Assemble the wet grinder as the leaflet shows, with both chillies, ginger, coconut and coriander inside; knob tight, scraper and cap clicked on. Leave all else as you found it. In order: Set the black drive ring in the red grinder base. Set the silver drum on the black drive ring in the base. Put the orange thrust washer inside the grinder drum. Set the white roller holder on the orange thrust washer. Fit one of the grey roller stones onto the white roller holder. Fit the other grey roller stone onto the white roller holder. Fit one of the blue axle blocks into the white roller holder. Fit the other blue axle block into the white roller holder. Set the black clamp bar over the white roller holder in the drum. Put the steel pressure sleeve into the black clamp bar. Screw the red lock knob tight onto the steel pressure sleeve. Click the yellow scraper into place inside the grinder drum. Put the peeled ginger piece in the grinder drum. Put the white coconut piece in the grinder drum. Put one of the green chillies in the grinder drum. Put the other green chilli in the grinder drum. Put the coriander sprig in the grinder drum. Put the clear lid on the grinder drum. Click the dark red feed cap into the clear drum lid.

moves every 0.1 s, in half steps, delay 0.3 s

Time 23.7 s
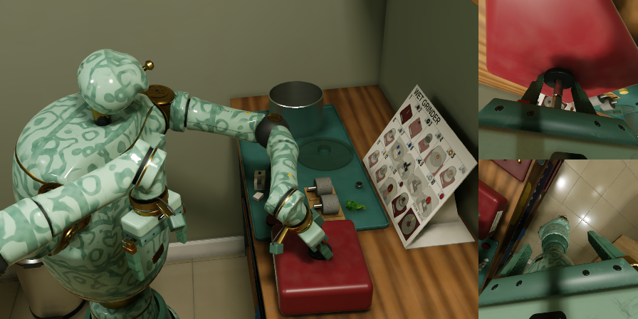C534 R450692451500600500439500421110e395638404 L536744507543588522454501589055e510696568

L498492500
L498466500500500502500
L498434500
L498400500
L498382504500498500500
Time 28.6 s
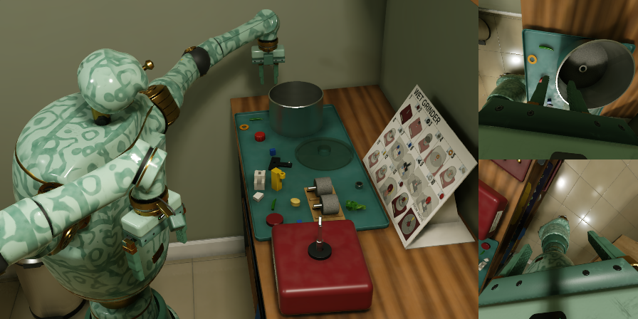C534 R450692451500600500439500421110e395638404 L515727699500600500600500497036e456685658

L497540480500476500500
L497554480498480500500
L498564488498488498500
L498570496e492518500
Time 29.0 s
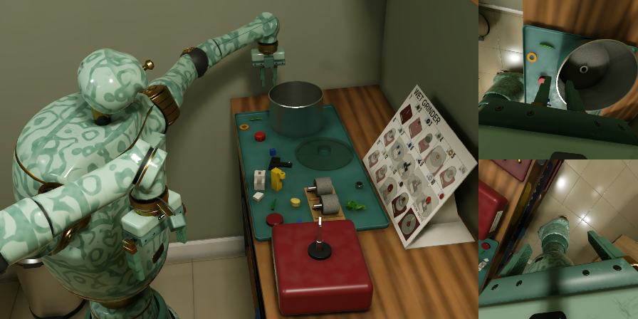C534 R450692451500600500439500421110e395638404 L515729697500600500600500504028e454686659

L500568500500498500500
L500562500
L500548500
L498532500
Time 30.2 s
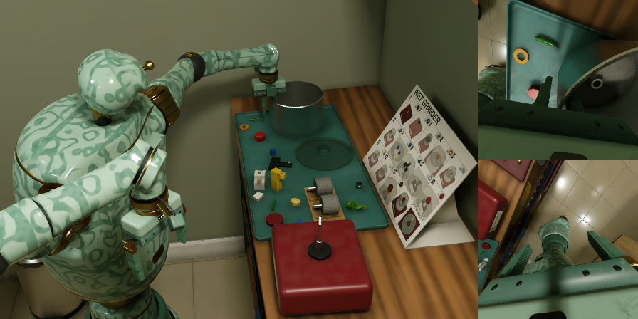C534 R450692451500600500439500421110e395638404 L515754695500600500599500514010e452689659

hold
L498468498
L500438490500504500500
L511424462502512496500e472502503
L516430429502522490500e462508507
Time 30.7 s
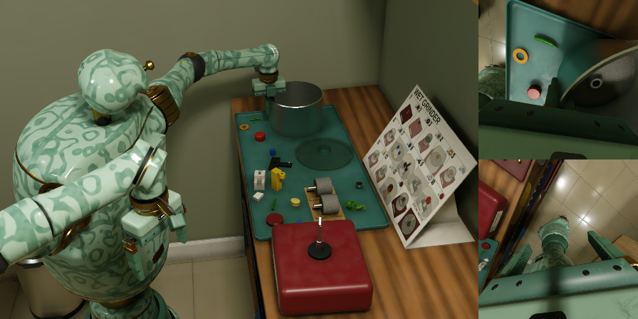C534 R450692451500600500439500421110e395638404 L515754695500600500599500514004e452689659

L517440409500528490500e464510505
L517450403498530490500
L519444403498528490500
L517446401498528490500
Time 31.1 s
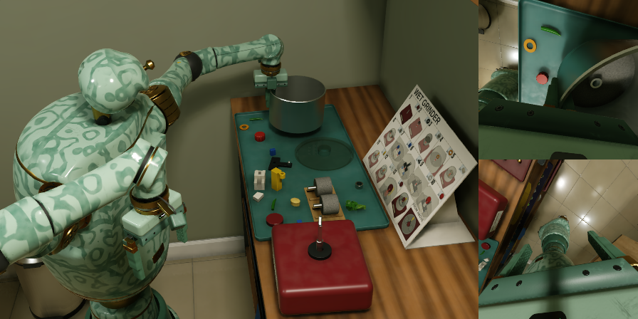C534 R450692452500600500439500421110e395638404 L515742685496600501600504504004e449689660

L517450399498530490500
L517454399498530490500e502502498
L517454401496530490500
L517452399496530490500
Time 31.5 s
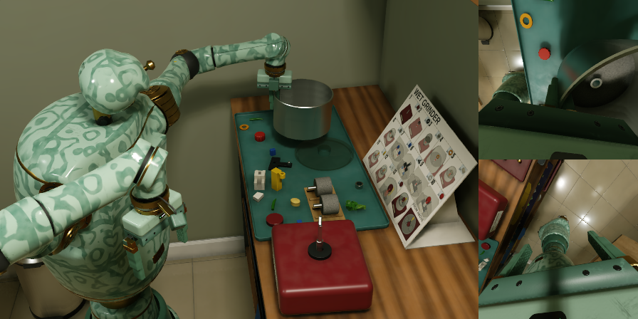C534 R450692452500600500439500421110e395638404 L518734666496600501598504483004e447687660

L515452399496528490500
L515452399496528490500
L515454399496530492500
L515454399496530492500
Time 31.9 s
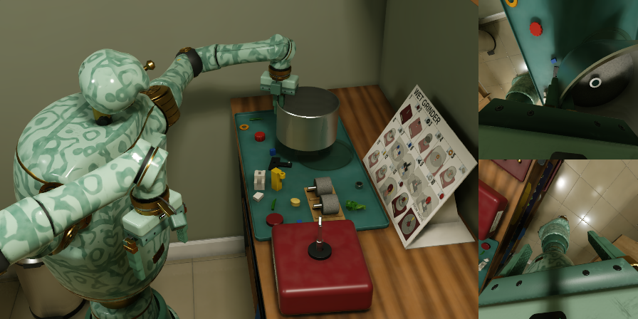C534 R450692452500600500439500421110e395638404 L520727646496600502592504462004e451685659

L515454399494530492500
L515452401494528490500
L515452401494528492500
L513454402494528492500
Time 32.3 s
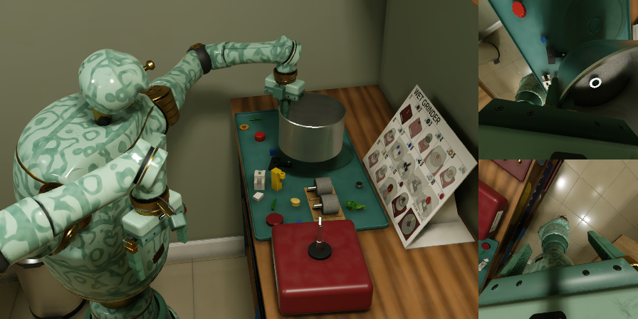C534 R450692452500600500439500421110e395638404 L523720625496600503582504443004e460682657

L513456400494530494500e555478470
Re500496500 L513456402494530494500e553472466
L513454404494528494500e553472460
Re500502502 L511454404492528494500e551472458
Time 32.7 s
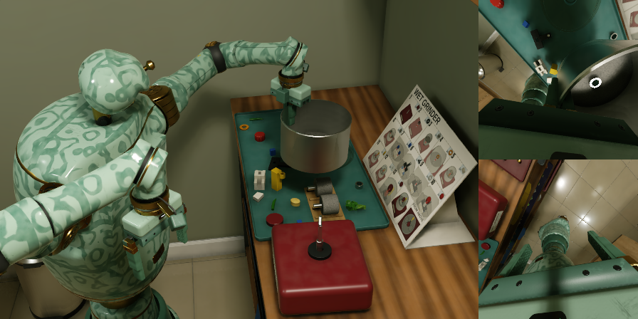C534 R450692452500600500439500421110e395638404 L526713605497600503569504427004e473678651

L513454404492528494500e548468452
L513456404492528494500
L513458404492528494500
L511460402492530494500
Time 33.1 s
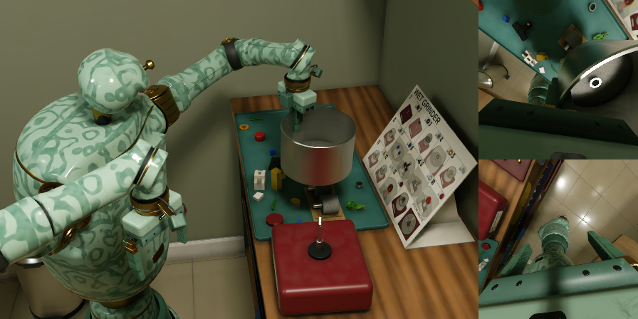C534 R450692451500600500439500421110e395638404 L528706585497600503551504414004e486672641

L511464402492528496500
L513470400492528496500
L513476400492530496500
L513480400492530496500
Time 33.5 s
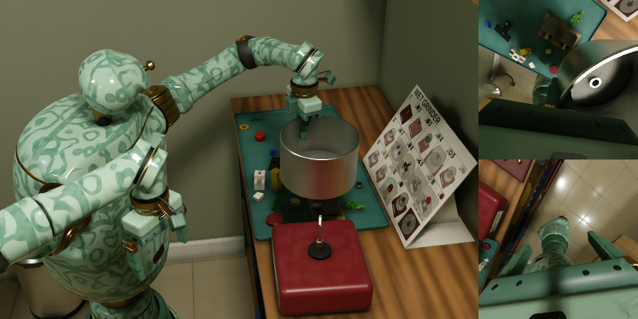C534 R450692451500600500439500421110e395638404 L530700565499600503531504405004e497665627

L513484400492530498500
L511490406492528498500
L508504430492520498500e518520445
L503514460492510498500e511528478
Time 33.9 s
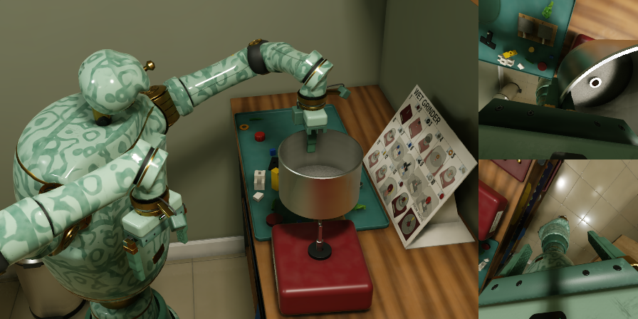C534 R450692451500600500439500421110e395638404 L533697544499600504510504401004e506661609

L502510488492504500500e506522498
L500496498
hold
L496488498488500498500
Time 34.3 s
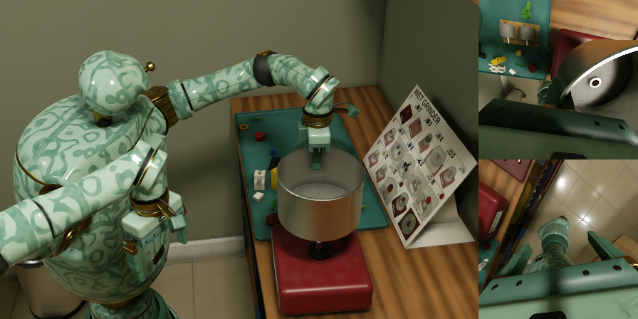C534 R450692451500600500439500421110e395639404 L535700531500600504497504400004e510663596

L496488498486500498500
L498490500488500500500
hold
L498490498490500500500
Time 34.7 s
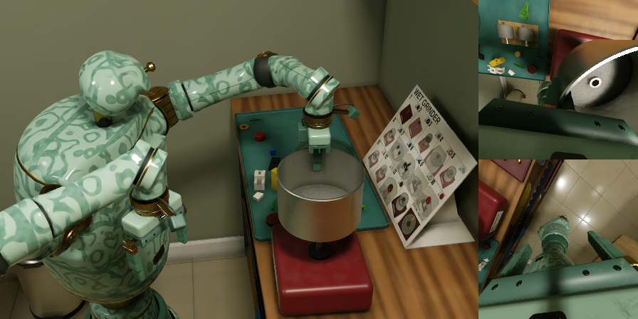C534 R450692451500600500439500421110e395639404 L535700531501600502497502400004e510664596

L498490494
L500492494
L500496496
L498500498490500502500
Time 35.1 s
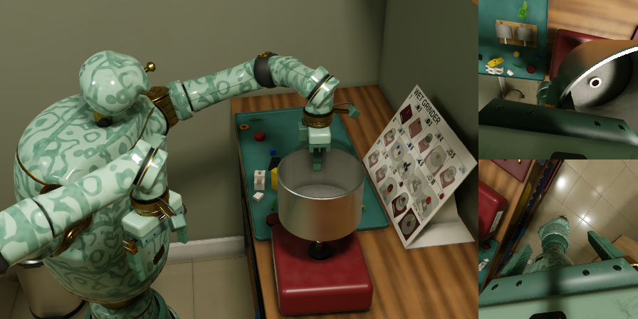C534 R450692451500600500439500421110e395639404 L535701531500600501497501400004e510665597

L496500498
L498500498
L498500498
L496500498
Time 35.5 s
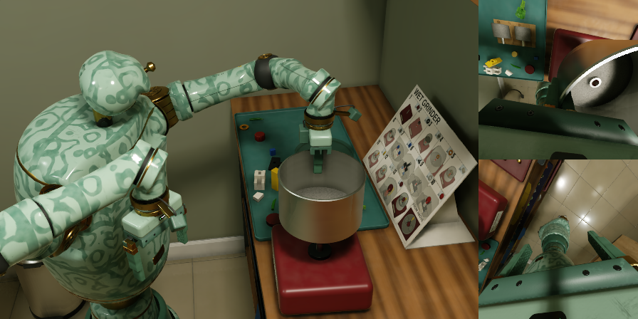C534 R450692451500600500439500421110e395639404 L535702530499600500497500400004e510666596

L496500498
L496500498
L496498498
L498498498
